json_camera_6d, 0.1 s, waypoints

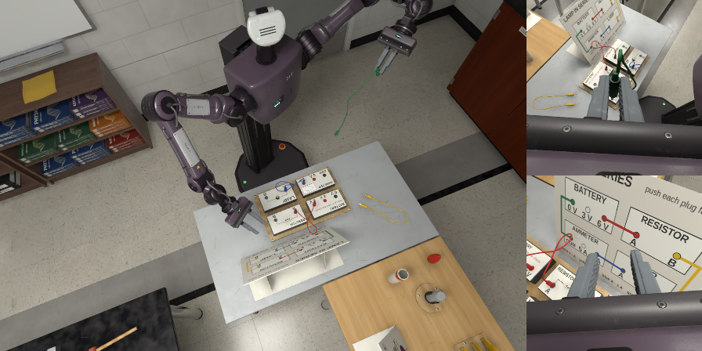R -18 194 1187, 75 60 29, -51 80 -33, 36. L 392 -357 1048, -46 82 34, -76 -56 33, 11. Base. Camera 1437, -8 -43 -90
{"right": {"position": [-0.018, 0.194, 1.187], "rotation": [0.428, -0.102, -0.898, -0.506, 0.796, -0.331], "gripper": 0.036}, "left": {"position": [0.392, -0.357, 1.048], "rotation": [-0.461, 0.112, -0.880, -0.761, -0.559, 0.328], "gripper": 0.011}, "base": [0.000, 0.000, 0.000]}

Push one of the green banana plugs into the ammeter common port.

{"right": {"position": [-0.019, 0.193, 1.187], "rotation": [0.429, -0.103, -0.898, -0.508, 0.794, -0.334], "gripper": 0.036}, "left": {"position": [0.439, -0.340, 1.045], "rotation": [-0.425, 0.118, -0.897, -0.800, -0.514, 0.311], "gripper": 0.000}, "base": [0.000, -0.001, 0.000]}
